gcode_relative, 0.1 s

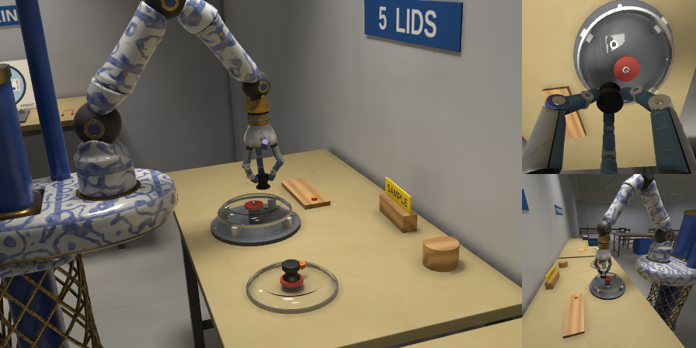R 471 31 134, 1 0 -100, -79 61 -1, 33, tips 0 -23 146, 23 13 146, -21 12 146. Base. Camera 77 -1407 667, 25 91 -33, 96 -28 -7

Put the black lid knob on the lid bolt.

G91 G1 X-9.9 Y-6.2 Z-3.5 A0.0 B-0.1 C5.2 S18.0
